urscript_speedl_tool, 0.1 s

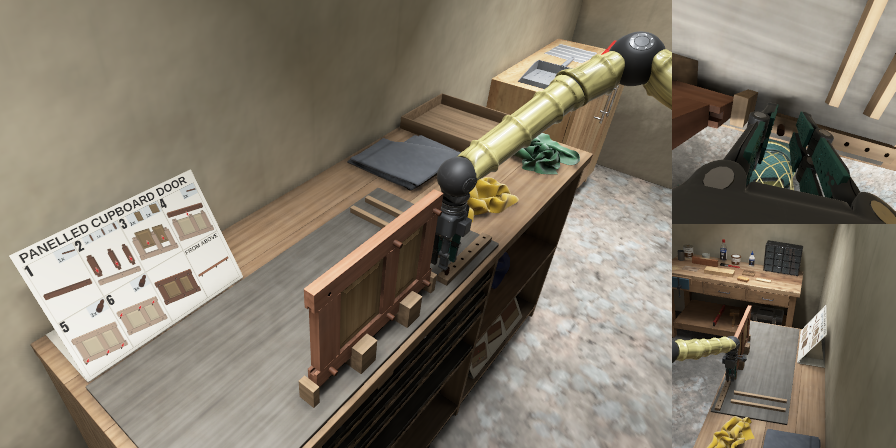R 267 836 955, -1 100 0, 66 0 75, 28. Base. Camera 918, 0 61 79, 100 0 0

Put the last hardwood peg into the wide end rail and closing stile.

speedl(in_tool([-0.001, -0.001, 0.068, 0.00, 0.00, 0.00]), a=5)
rq_move(192)
set_base([0.000, 0.000, 0.00])
